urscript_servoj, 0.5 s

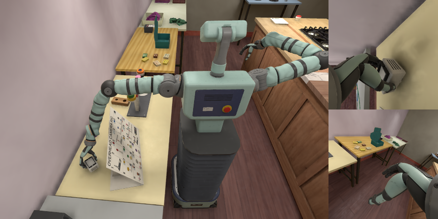R joints 78 111 -64 124 128 -53 47, 412 -293 1167, -5 40 -91, 99 13 0, 71, tips 13 -3 105, 17 81 105, 3 81 105. L joints -4 94 -101 71 117 -30 105, -181 707 800, -35 -31 -88, 66 -75 0, 54, tips 13 -7 105, 18 -73 106, 3 -74 105. Torso joints 288. Base. Camera -711 260 1762, 71 0 -70, -1 -100 -1
servoj([1.3695, 1.9389, -1.1105, 2.1599, 2.2314, -0.9299, 0.8135]) # right
rq_move(29) # right
set_thumb([0.013, -0.003, 0.105]) # right
set_index([0.017, 0.081, 0.105]) # right
set_middle([0.003, 0.081, 0.105]) # right
servoj([-0.0645, 1.6418, -1.7554, 1.2350, 2.0438, -0.5223, 1.8341]) # left
rq_move(86) # left
set_thumb([0.013, -0.007, 0.105]) # left
set_index([0.018, -0.073, 0.106]) # left
set_middle([0.003, -0.074, 0.105]) # left
set_torso([0.288])
set_base([0.000, 0.000, 0.0000])

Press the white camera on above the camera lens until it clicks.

servoj([1.3688, 1.9395, -1.1113, 2.1589, 2.2328, -0.9289, 0.8106]) # right
rq_move(28) # right
set_thumb([0.013, -0.003, 0.104]) # right
set_index([0.017, 0.082, 0.105]) # right
set_middle([0.003, 0.082, 0.105]) # right
servoj([-0.0706, 1.7011, -1.7555, 1.2938, 2.0355, -0.5119, 1.8268]) # left
rq_move(136) # left
set_thumb([0.014, -0.030, 0.102]) # left
set_index([0.018, -0.059, 0.105]) # left
set_middle([0.003, -0.064, 0.104]) # left
set_base([0.000, 0.000, -0.0001])
